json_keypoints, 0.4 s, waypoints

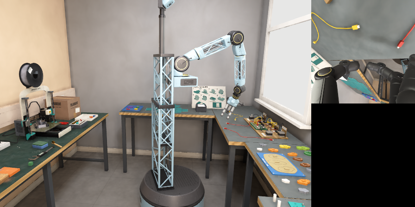R 604 114 106, -7 49 -87, -68 -66 -32, 18, tips 0 -21 158, 30 125 157, 0 19 160, -30 125 157. Base. Camera -506 -1774 635, 19 96 -21, 98 -19 0
{"arm": {"points": [612.0, 55.2, 210.3, 616.4, 126.6, 112.1, 590.9, 101.7, 100.1], "thumb": [0.0, -21.4, 157.9], "index": [30.3, 124.6, 157.0], "middle": [0.0, 19.5, 160.2], "ring": [-30.3, 124.7, 157.0]}, "base": [0.0, 0.0, 0.000]}

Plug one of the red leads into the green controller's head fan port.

{"arm": {"points": [610.1, 67.7, 201.8, 626.2, 141.4, 106.6, 601.6, 117.0, 91.1], "thumb": [0.0, -21.6, 157.9], "index": [30.3, 124.2, 157.3], "middle": [0.0, 19.9, 160.2], "ring": [-30.3, 124.8, 157.2]}, "base": [0.0, 0.0, -0.001]}
